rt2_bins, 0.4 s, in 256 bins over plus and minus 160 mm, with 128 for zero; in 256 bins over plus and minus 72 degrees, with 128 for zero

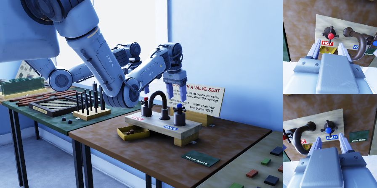R 619 -121 206, 22 5 -97, 1 -100 -5, 60. L 617 100 205, 22 -6 -97, 0 -100 6, 60. Base. Camera -298 -852 496, 67 70 -23, 72 -70 -4

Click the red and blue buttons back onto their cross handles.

0 103 123 149 131 114 128 92 102 134 150 123 115 128 92 128 128 128
